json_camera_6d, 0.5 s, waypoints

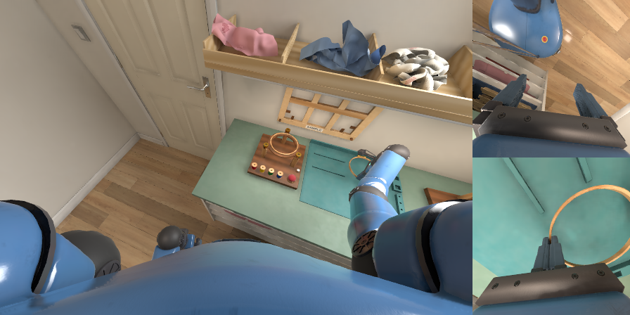R 657 105 832, 0 55 84, 69 -61 39, 4. L -212 381 693, 0 55 84, -100 0 0, 94. Base. Camera 1630, 0 -55 -84
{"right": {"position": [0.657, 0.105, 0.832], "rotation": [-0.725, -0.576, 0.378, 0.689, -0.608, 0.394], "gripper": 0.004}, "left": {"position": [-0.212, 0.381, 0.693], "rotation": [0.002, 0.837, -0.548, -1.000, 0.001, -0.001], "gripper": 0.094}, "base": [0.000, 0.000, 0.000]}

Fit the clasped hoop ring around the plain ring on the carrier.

{"right": {"position": [0.591, 0.036, 0.806], "rotation": [-0.986, -0.137, 0.090, 0.164, -0.827, 0.538], "gripper": 0.000}, "left": {"position": [-0.212, 0.381, 0.694], "rotation": [0.002, 0.837, -0.548, -1.000, 0.001, -0.001], "gripper": 0.094}, "base": [0.000, 0.000, 0.000]}
